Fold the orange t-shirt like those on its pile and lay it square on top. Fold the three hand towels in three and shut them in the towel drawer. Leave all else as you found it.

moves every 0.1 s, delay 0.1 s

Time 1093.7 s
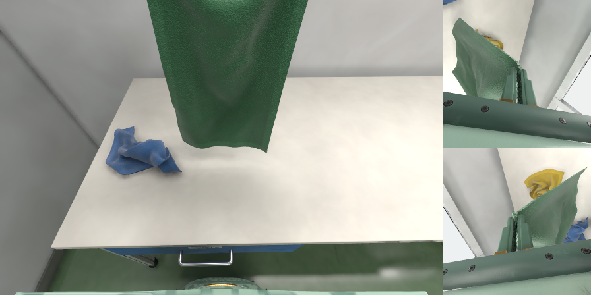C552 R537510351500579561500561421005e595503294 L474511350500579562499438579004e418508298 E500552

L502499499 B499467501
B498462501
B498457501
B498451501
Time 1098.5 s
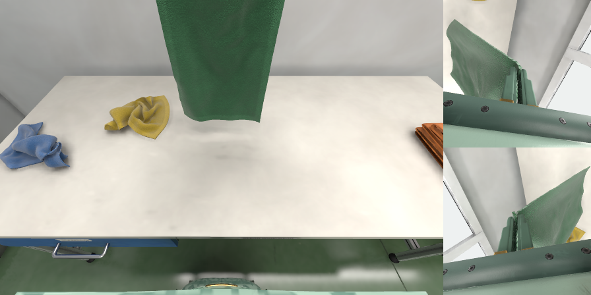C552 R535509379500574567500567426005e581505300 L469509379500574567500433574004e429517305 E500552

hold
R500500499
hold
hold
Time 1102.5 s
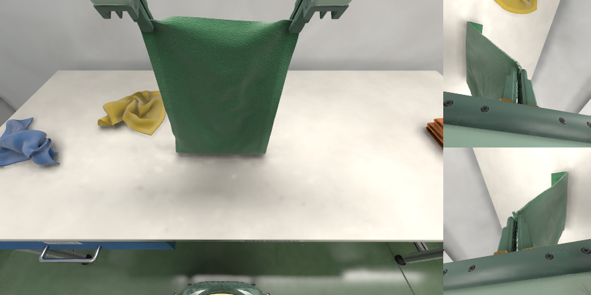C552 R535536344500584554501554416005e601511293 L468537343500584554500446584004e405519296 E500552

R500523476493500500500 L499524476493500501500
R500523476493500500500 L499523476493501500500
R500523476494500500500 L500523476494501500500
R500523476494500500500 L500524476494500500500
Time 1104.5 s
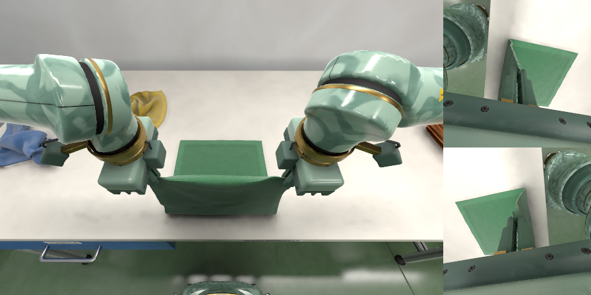C552 R535588294500600510500510400005e607542296 L468589294500600510500490600004e397539294 E500552

R500523476493500500500 L500523476492500500500
R500521478494500500500 L500521478493500500500
R500513486496500500500 L499513486495500500500
hold
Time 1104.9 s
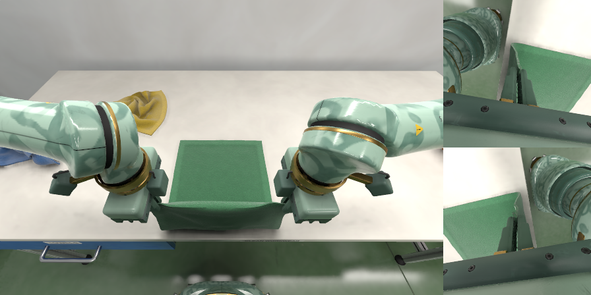C552 R535596285500600501500501400005e607549295 L468597285500600501500499600004e397546294 E500552

R500500499499500500500 L500500499
hold
hold
hold
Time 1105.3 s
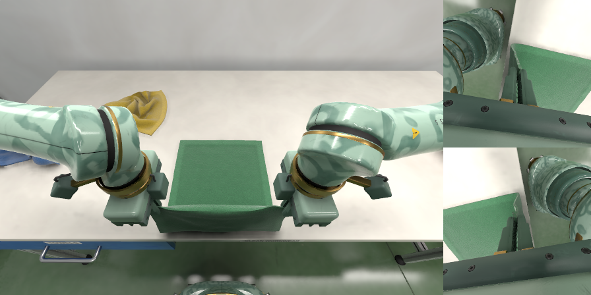C552 R535597285500600500500500400005e607549295 L468597285500600500500500600004e397546294 E500552

hold
hold
hold
hold
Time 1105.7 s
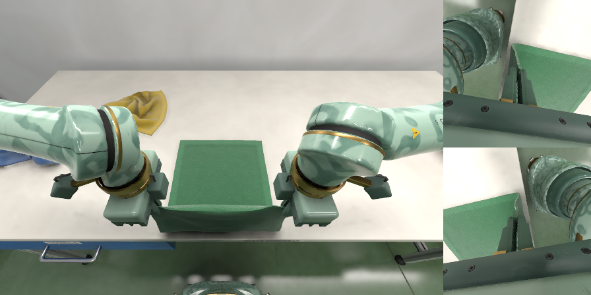C552 R535597285500600500500500400005e607549295 L468597285500600500500500600004e397546294 E500552

hold
hold
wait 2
R500507499496500500500 L500507499496500500500
R500514498492500500500 L500514499492500500500
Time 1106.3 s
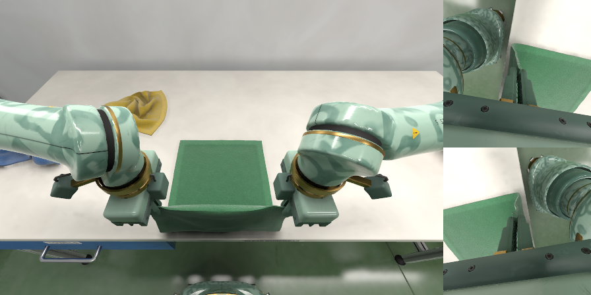C552 R535598285500600499500499400005e607550295 L468598285500600498500502600004e397547294 E500552

R500517498490500500500 L500518499490500500500
R500517500490500500500 L500517500490500500500
R500516505491500500500 L500515505491500500500
R500514512492500500500 L500514511492500500500
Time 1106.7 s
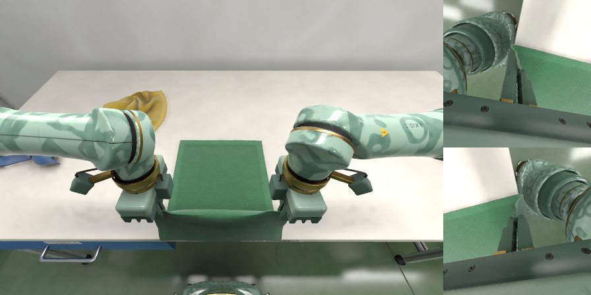C552 R535605286500599484501484401005e607555294 L468606286500599484500516599004e396553292 E500552

R500514515492500500500 L500514515492500500500
R500514516493500500500 L500514516493500500500
R500514515493500500500 L500513516493500500500e505513500
R500513514493500500500 L500513514493500500500
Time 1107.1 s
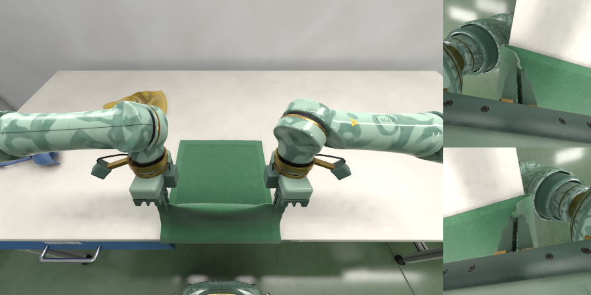C552 R536611292500596473501473404005e606558294 L468612292500596473500527596004e398558292 E500552

R499512513493500500500 L500513513493500500500
R500512513494501500500 L500512513494500500500
R500512512495500500500 L501512512495500500500
R500512511495500500500 L501512511495500500500
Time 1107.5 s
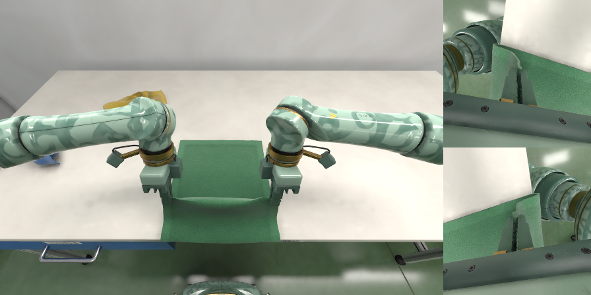C552 R535617298500593464500464407005e603560295 L468617298500593464500536593004e401562293 E500552

R500512511495500500500 L500512511495500500500
R500512511495500500500 L500512511495500500500
R500512511495500500500 L500513511495500500500
R500513510496500500500 L500513510495500500500
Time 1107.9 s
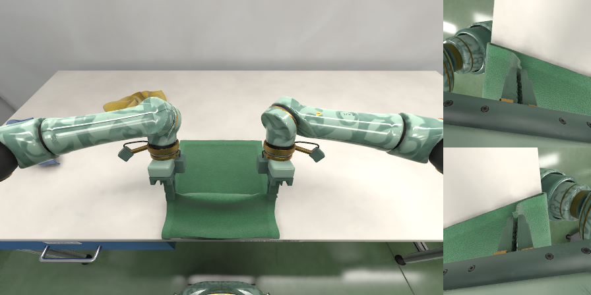C552 R536622303501590456500456410005e600561296 L468623303500590457500543590004e404565294 E500552

R499513510496500500500 L500513510495499500500
R500512510496500500500 L500512509496499500500
R500507506 L500507506498500500500
L500502502
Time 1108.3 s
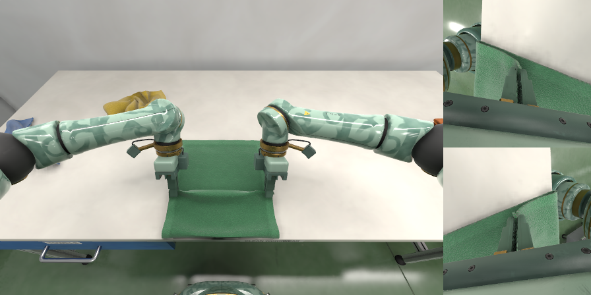C552 R536627307501587452500452413005e596563298 L468628306500587451500549587004e408567295 E500552

R500500499
hold
hold
hold
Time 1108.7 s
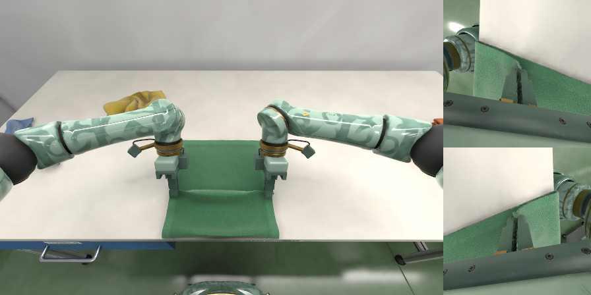C552 R535627307501588452500452412005e596563298 L468628307500588452500548588004e408567295 E500552

R500499499500500500524 L500499499500500500524
hold
hold
hold
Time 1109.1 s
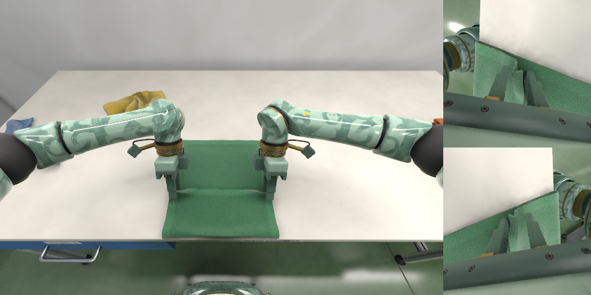C552 R535627307501588452500452412029e596563298 L468628306500588452500548588028e408567295 E500552

hold
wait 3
R500501507504500500500 L500501507504500500500
R500503514508500500500 L500503514509500500500
R500503517511500500500 L500503517511500500500
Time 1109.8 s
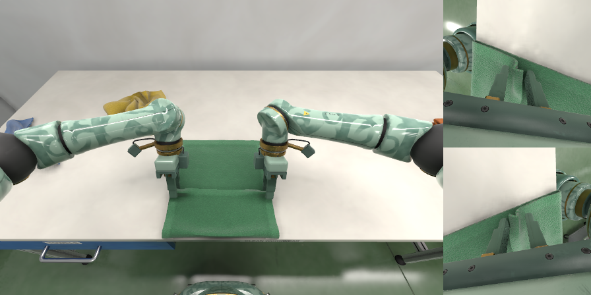C552 R535628310501590457500457410029e596563298 L468628310500590457500543590028e408567295 E500552

R500502517511500500500 L500502517511500500500
R500501519511500500500 L500501519510500500500
R500499522510500501500 L501499521510500500500
R500498523509500500500 L501498523510500500500
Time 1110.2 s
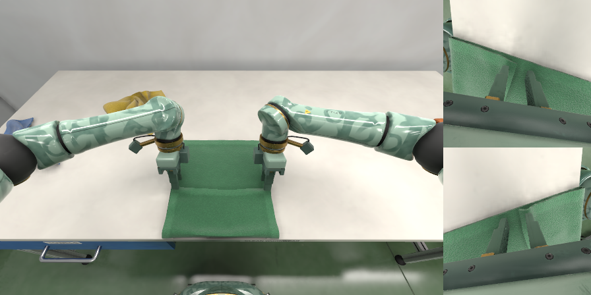C552 R535628318500596471501471404029e597562298 L468629318500596471500529596028e408568295 E500552

R500498522509500500500 L500498522509500500500
R499498513506500500500 L500498513506500500500
hold
L500499500
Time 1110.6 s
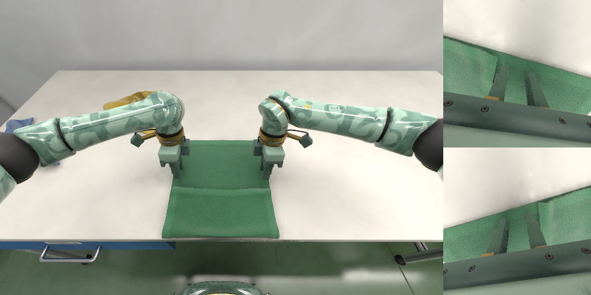C552 R535627324500598479501479402029e596561299 L468628324499598479500521598028e409567295 E500552

hold
hold
hold
R500497512502500500506 L500496511502500500506
R501493524504500500500 L500493523504500500500
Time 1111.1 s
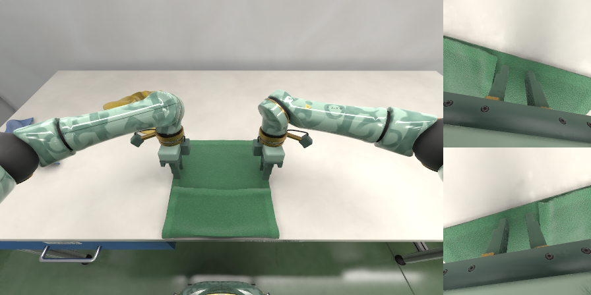C552 R535627326500598480501480402035e595560299 L468628326500598480500520598034e409567296 E500552

R500491529505500500500 L500492529505499500500
R500492529505500500500 L500492529505500500500
R500492529505500500500 L500491529505500500500
R501493530505500500500 L500492530505500500500e512500505
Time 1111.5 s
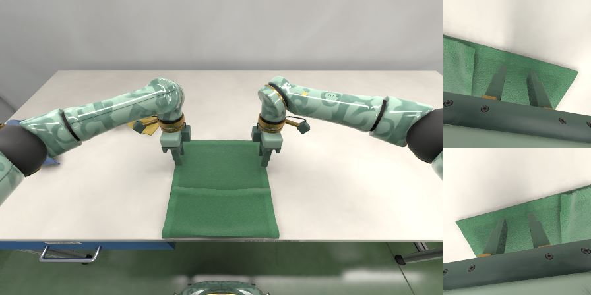C552 R535624338500599487501487401035e591557302 L468624338500599487500513599034e413565299 E500552

R500499531505500500500 L500499531505500500500
R499505533505500500500 L500506532504500500500
R498507534504500500500 L499508534504500500500
R499508532504500500500 L499508532504500500500
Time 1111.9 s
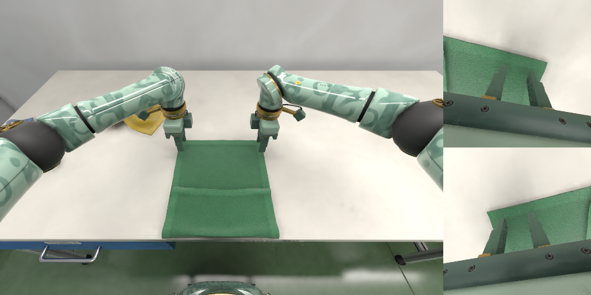C552 R535625352500600492501492400035e584557304 L468626352500600492500508600034e422566301 E500552

R499505519 L499505519
L500501506502500500500
R500499500
hold
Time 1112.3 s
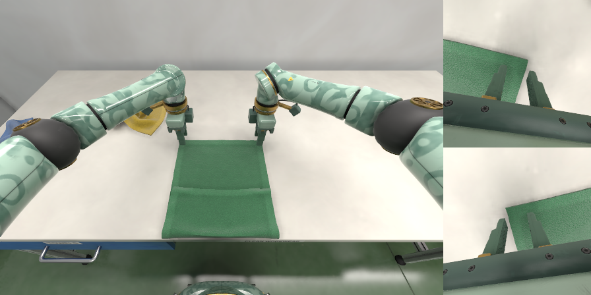C552 R535626357500600495501495400035e580557305 L467627357500600495500505600034e425566302 E500552

hold
L500500500
R500500500
hold
hold
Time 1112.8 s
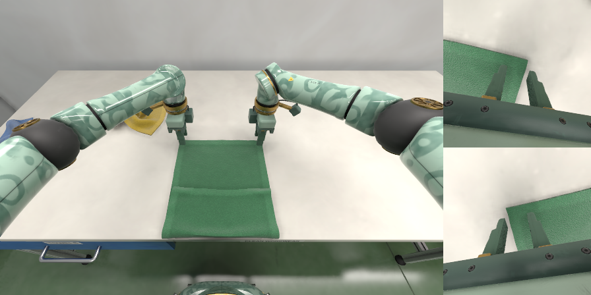C552 R535626358500600495501495400035e580558305 L467627357499600495500505600034e425566302 E500552

hold
R499503500 L500503500
R499507500 L499507500
R499510500 L499510500
R500510500 L499510500
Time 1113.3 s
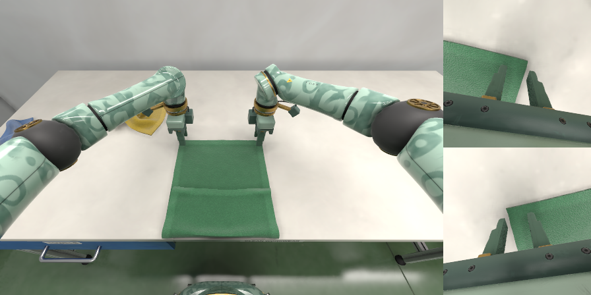C552 R535628358500600495501495400035e578559305 L467629357500600495500505600034e426567301 E500552

R500509501 L500509500
R500508501 L500508500
hold
L500501499
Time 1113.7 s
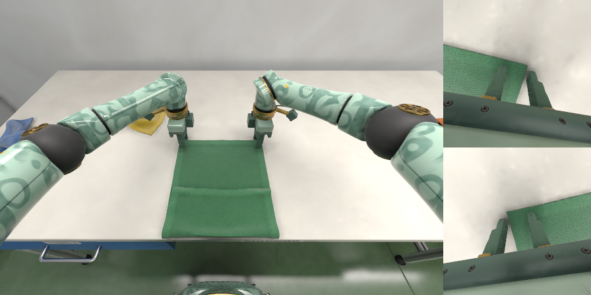C552 R535632358500600495501495400035e577561305 L467633358499600495500505600034e427569301 E500552

hold
hold
R499501499500500500497 L500500500500500500497
hold
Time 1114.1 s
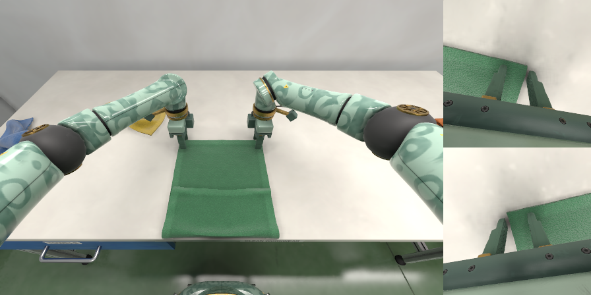C552 R535632358500600494501494400032e577561305 L467633358499600495500505600032e427569301 E500552

R500501500501500500497 L500501500500500500497
hold
R500501500500500500497 L500500500500500500497
hold
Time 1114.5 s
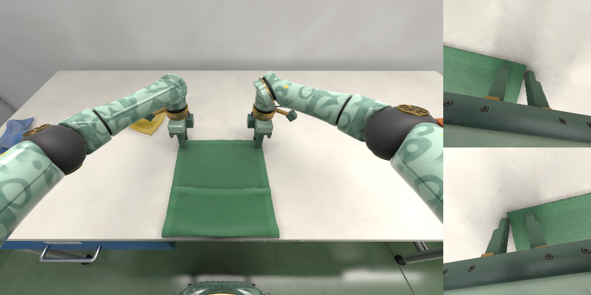C552 R535632358500600495501495400026e577561305 L467633358500600494500506600026e427569301 E500552

R500501500500500500497 L499501500501500500497
hold
R500501500501500500497 L500501500500500500497
L500501500
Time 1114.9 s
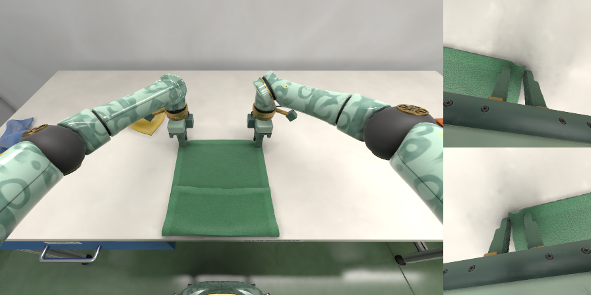C552 R535632358500600495501495400021e577561305 L467633358500600495500505600020e427569301 E500552

R500501500500500500497 L500501500500500500497
hold
R500501500500500500497 L500501500500500500497
hold
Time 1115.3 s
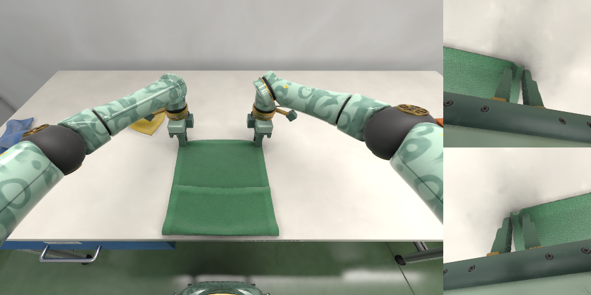C552 R534632358500600495501495400016e577561305 L467633358500600495500505600015e427569301 E500552

R501502501501500500497 L500501500500500500497
hold
R500501500500500500497 L500501500501500500497
hold
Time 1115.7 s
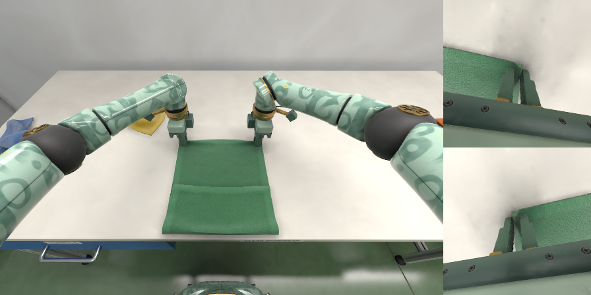C552 R534632358500600495501495400010e577561305 L467633358500600495500505600008e427569301 E500552

R500502500500500500497 L500501500500500500497
hold
hold
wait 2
L500501500500500500490
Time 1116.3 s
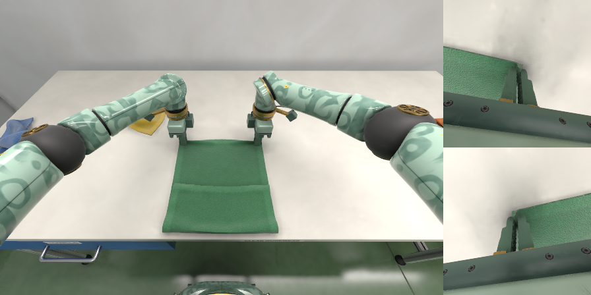C552 R534632358500600495501495400006e577561305 L467633358500600495500505600005e427569301 E500552

hold
hold
R500492496502500500500 L500492497502500500500
R500483493503500500500 L500482494503500500500
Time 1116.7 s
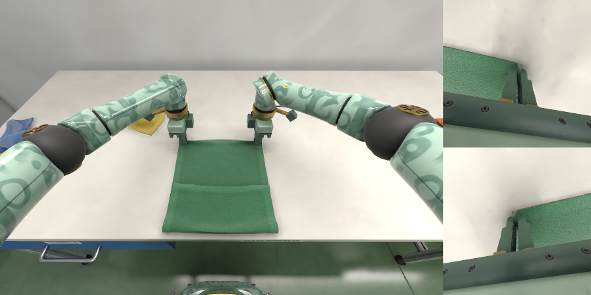C552 R534631357500600496501496400006e579560305 L467632357500600496500504600004e425569301 E500552

R500477491504500500500 L499476492504500500500
R500476489504500500500 L500475491503500500500
R501478487503500500500 L500478488503500500500
R501480486502500500500 L500480486503500500500
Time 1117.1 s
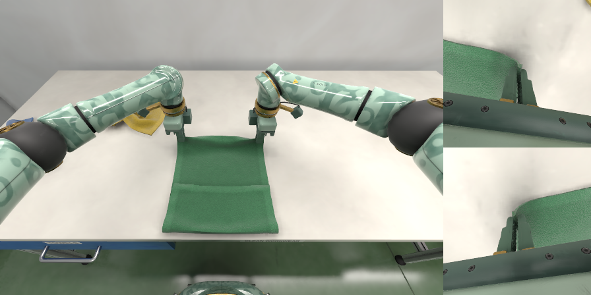C552 R534622353500600501501501400006e587556304 L467622353500600501500499600004e418565300 E500552

R500480485502500500500 L499480485503500500500
R500480484503500500500 L499480484503500500500
R500480485503500500500 L500481484502500500500
R500481484503500500500 L500480484502500500500
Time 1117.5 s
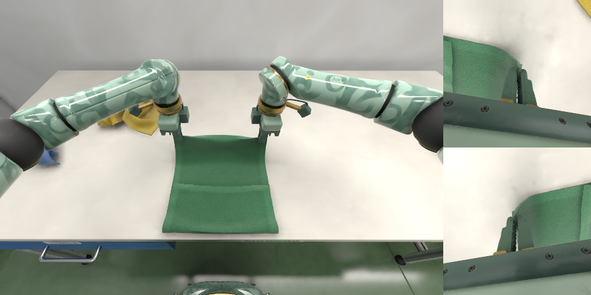C552 R534613347500600506501506400006e593552302 L467614347500600506500494600004e411562298 E500552

R500483482503500500500 L500483482503500500500
R500485479503500500500 L500486479504500500500
R501487478503500500500 L499487478504500500500
R501488478503500500500 L499487478504500500500
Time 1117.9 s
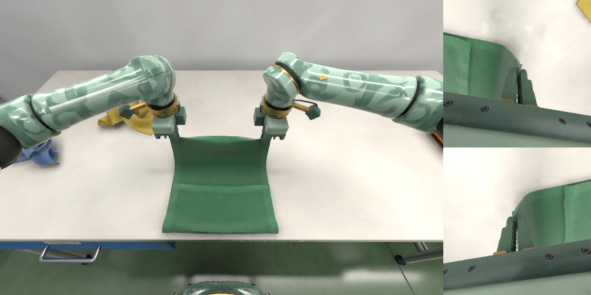C552 R535607339500599511500511401006e599549300 L467607339500599511500489599004e405558296 E500552

R500488478504500500500 L500487478503500500500
R500488480504500499500 L500488480503500500500
R500492487 L499493487
R500498495500500500500
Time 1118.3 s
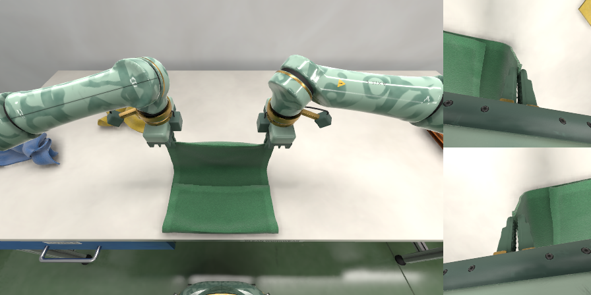C552 R534602331500599517501517401006e602547298 L467603331500599516500484599004e401555295 E500552

L500499500
hold
R500499499 L500499499501500501500
B494500500
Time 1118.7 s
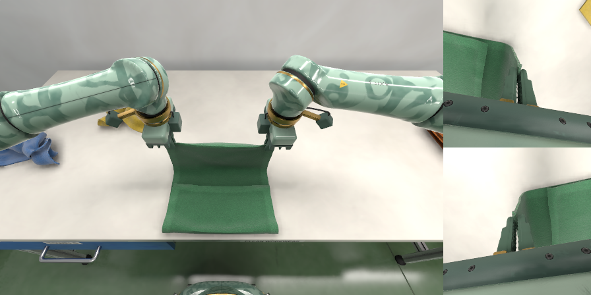C552 R534602331500599516500516401006e603547298 L467603331500599515500485599004e401555295 E500552

B480500500
B466500500
B460500499
B464500499
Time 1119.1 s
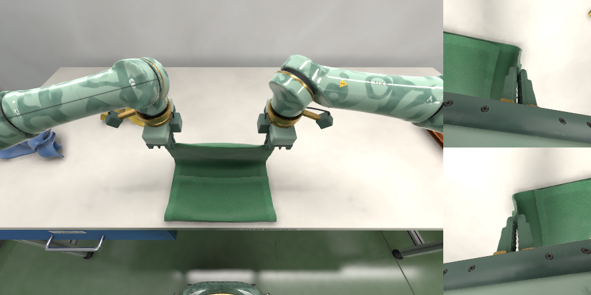C552 R534602331500599516500516401006e603547299 L467603331499599516500484599004e401555295 E500552

B479500500
L500502504
hold
hold
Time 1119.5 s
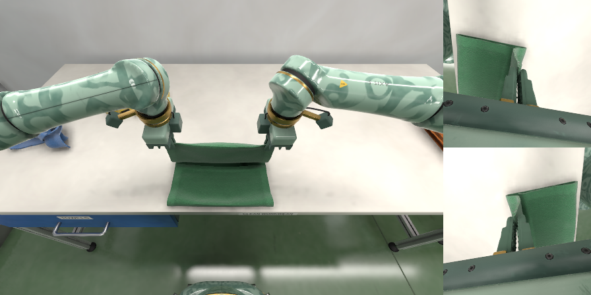C552 R534603331500599516500516401006e603547297 L467603331499599515500485599004e401555294 E500552

hold
hold
R500504495502500500500 L500504495502500500500
R500508490504500500500 L500508490505500500500
